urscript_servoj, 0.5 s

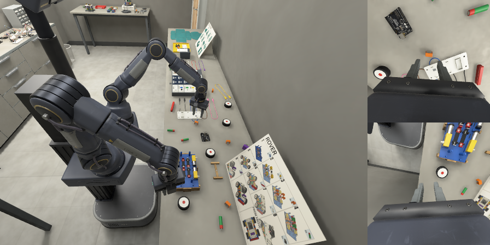R joints -32 12 -52 115 -12 51 62, 363 -327 180, 0 0 -100, 96 28 0, 26. L joints -7 46 -11 83 -15 53 71, 547 213 93, 0 0 -100, -88 47 0, 44. Torso joints 523. Base. Camera 379 -607 853, 7 70 -71, 100 -5 4
servoj([-0.5606, 0.2129, -0.9034, 2.0055, -0.2074, 0.8979, 1.0859]) # right
rq_move(194) # right
servoj([-0.1296, 0.7992, -0.1936, 1.4476, -0.2651, 0.9203, 1.2341]) # left
rq_move(152) # left
set_torso([0.523])
set_base([0.000, 0.000, 0.0000])

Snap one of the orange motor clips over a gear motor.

servoj([-0.5511, 0.0842, -0.9456, 2.0301, -0.3119, 0.9493, 1.0324]) # right
servoj([-0.1168, 0.8116, -0.1849, 1.4555, -0.2773, 0.8931, 1.2400]) # left
set_base([0.000, 0.000, -0.0001])
